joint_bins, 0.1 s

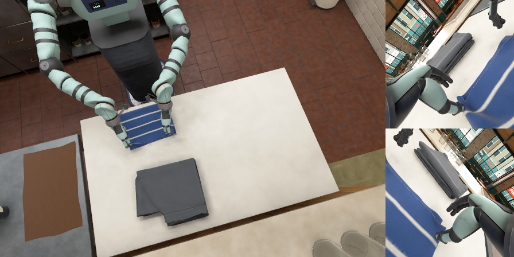R joints 68 28 -66 60 53 -57 68, 671 -103 912, 12 1 -99, 99 9 12, 47, tips 12 10 104, 18 69 105, 3 69 105. L joints 62 24 -47 59 49 -62 52, 675 100 927, 12 -2 -99, -98 17 -12, 48, tips 12 -9 104, 18 -69 105, 3 -69 105. Torso joints 306. Base. Camera 1020 160 1943, -28 5 -96, 30 95 -4

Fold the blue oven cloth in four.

126 130 128 136 129 121 135 175 129 124 128 128 132 128 128 132 128 127 131 123 137 130 120 140 176 128 132 128 128 124 128 128 123 128 128 128 128 128
